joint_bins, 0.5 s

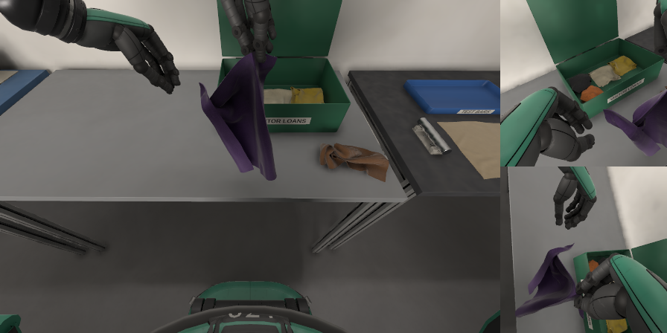R joints 133 30 -96 98 109 -78 20, 451 -10 343, -10 -24 -97, 66 71 -25, 0, tips 15 42 125, 24 52 126, 4 50 125, -13 47 122, -28 49 109. L joints 103 72 -77 121 93 -61 49, 476 151 280, -8 -42 -90, -98 18 0, 7, tips 15 -36 124, 21 -57 125, 4 -58 125, -13 -58 122, -27 -59 109. Torso joints 232. Base. Head 0 46. Camera 139 0 474, 59 0 -81, 0 -100 0

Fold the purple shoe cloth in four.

128 128 128 128 128 128 128 0 128 128 128 128 128 128 128 128 128 128 128 128 128 128 128 102 139 130 102 187 156 64 60 128 135 128 128 121 128 128 121 128 128 120 128 127 120 128 128 128 128 128 128 128
